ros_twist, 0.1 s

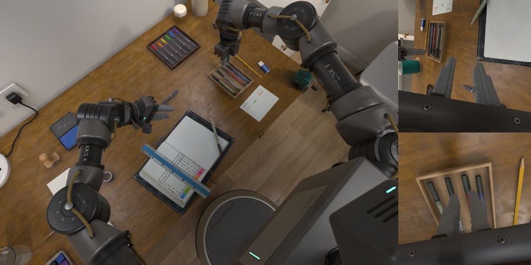R 637 -426 69, -4 2 -100, 2 -100 -3, 15. L 593 -63 165, -26 -73 -64, 5 65 -76, 26. Camera 261 107 929, 24 -24 -94, -70 -71 0

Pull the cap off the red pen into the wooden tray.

right_twist: {linear: {x: -0.004, y: -0.007, z: -0.009}, angular: {x: 0.00, y: 0.00, z: 0.00}}
right_gripper: {position: 0.015}
left_twist: {linear: {x: 0.000, y: 0.000, z: 0.000}, angular: {x: 0.00, y: 0.00, z: 0.00}}
left_gripper: {position: 0.026}
